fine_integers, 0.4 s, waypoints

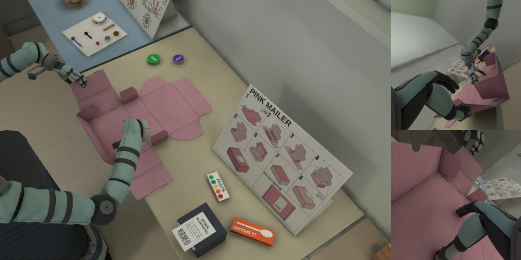R 509 -47 13, 2 3 -100, 22 97 3, 81, tips 13 -11 102, 18 89 104, 4 90 105. L 427 195 116, 32 -49 -81, -44 68 -58, 45, tips 13 -10 105, 18 -67 105, 4 -68 105. Base. Camera 289 -825 1207, 30 47 -83, 84 -54 0
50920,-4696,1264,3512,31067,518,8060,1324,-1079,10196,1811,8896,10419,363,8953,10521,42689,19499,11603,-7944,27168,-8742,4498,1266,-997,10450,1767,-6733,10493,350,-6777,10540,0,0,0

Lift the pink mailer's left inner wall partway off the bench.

50820,-4755,-286,3583,31201,296,7264,1681,-549,10299,1806,8916,10412,300,8540,10763,43011,13334,14914,-4947,29053,-7977,4310,1269,-1122,10456,1763,-6689,10506,349,-6793,10544,-2,1,3
